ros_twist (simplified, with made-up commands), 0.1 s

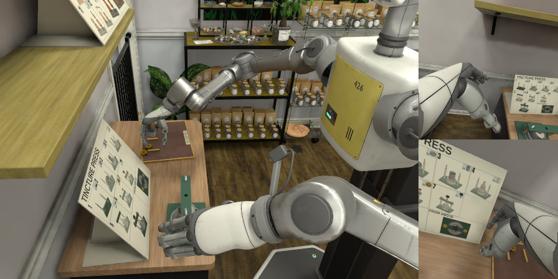R 655 -322 912, 3 22 -98, 97 -23 -2, 30, tips 13 19 134, 16 83 136, 7 47 80, -11 44 71. L 563 311 1163, 16 -65 -74, -97 -24 0, 104, tips 9 10 133, 25 -112 135, 6 -113 135, -11 -113 131. Base. Camera 611 691 1600, -14 -82 -56, -99 15 2

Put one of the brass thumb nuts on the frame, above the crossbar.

right_twist: {linear: {x: 0.063, y: -0.203, z: -0.078}, angular: {x: -0.33, y: 0.08, z: -0.15}}
right_gripper: {position: 0.029}
right_thumb: {thumb_x: 0.000, thumb_y: 0.000, thumb_z: 0.000}
right_index: {index_x: 0.000, index_y: 0.000, index_z: 0.000}
right_middle: {middle_x: 0.000, middle_y: 0.000, middle_z: 0.000}
right_ring: {ring_x: 0.000, ring_y: 0.000, ring_z: 0.000}
left_twist: {linear: {x: 0.000, y: 0.000, z: 0.000}, angular: {x: 0.00, y: 0.00, z: 0.00}}
left_gripper: {position: 0.104}
left_thumb: {thumb_x: 0.000, thumb_y: 0.000, thumb_z: 0.000}
left_index: {index_x: 0.000, index_y: 0.000, index_z: 0.000}
left_middle: {middle_x: 0.000, middle_y: 0.000, middle_z: 0.000}
left_ring: {ring_x: 0.000, ring_y: 0.000, ring_z: 0.000}
cmd_vel: {linear: {x: 0.000, y: 0.000}, angular: {z: 0.00}}
